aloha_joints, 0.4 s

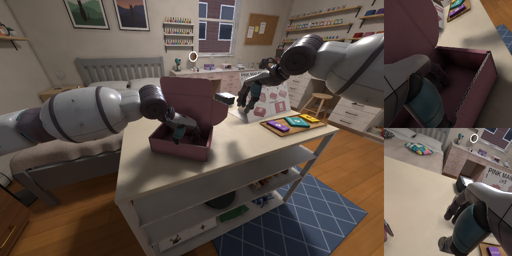R joints 142 58 -89 105 77 -63 48, 832 -223 963, 6 18 -98, 99 11 8, 40, tips 22 28 153, 30 88 154, 6 88 154. L joints 125 46 -83 115 72 -61 26, 733 35 822, 3 1 -100, -69 72 -1, 89, tips 19 -2 152, 31 -114 154, 5 -109 154. Torso joints 218. Base. Head 1 32. Camera 284 3 1184, 85 2 -53, 2 -100 0
[2.183, 0.798, -1.442, 2.004, 1.265, -1.065, 0.449, 0.75, 0.019, -0.002, 0.152, 0.031, -0.114, 0.154, 0.005, -0.109, 0.154, 2.473, 1.010, -1.548, 1.833, 1.352, -1.092, 0.841, 0.33, 0.022, 0.028, 0.153, 0.030, 0.088, 0.154, 0.006, 0.088, 0.154, 0.218, 0.000, 0.000, 0.000, 0.020, 0.558]

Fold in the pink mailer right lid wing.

[2.143, 0.802, -1.454, 2.018, 1.198, -1.020, 0.501, 0.60, 0.039, -0.023, 0.153, 0.030, -0.109, 0.154, 0.006, -0.112, 0.155, 2.471, 1.008, -1.549, 1.824, 1.355, -1.090, 0.835, 0.33, 0.021, 0.028, 0.153, 0.030, 0.088, 0.154, 0.006, 0.087, 0.154, 0.217, 0.000, 0.000, 0.001, 0.021, 0.559]
